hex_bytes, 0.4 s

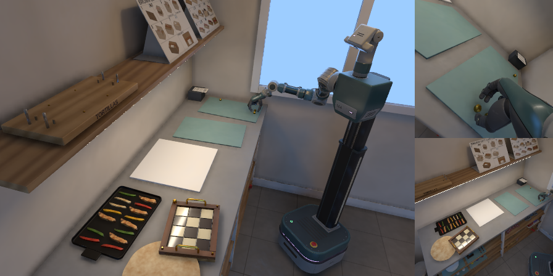R 381 971 1940, 0 100 -1, -98 0 20, 32, tips 15 23 124, 24 70 125, 6 70 125, -10 40 66, -21 39 59. Base. Camera 1009, 2 53 84, 100 -3 0

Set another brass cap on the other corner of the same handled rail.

7FD8068A8800800800A92800800800800800800800800800800800800800800800800800800
